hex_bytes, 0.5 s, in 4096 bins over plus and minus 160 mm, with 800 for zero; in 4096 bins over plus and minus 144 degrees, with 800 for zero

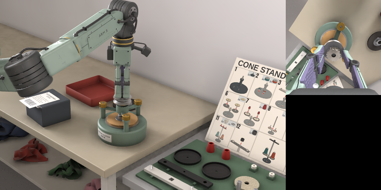R -51 605 1368, 0 100 0, -1 0 100, 46. Base. Camera 1571, 1 42 91, 100 -2 0

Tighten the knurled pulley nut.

8018047FD7FE8029E6C81800800800
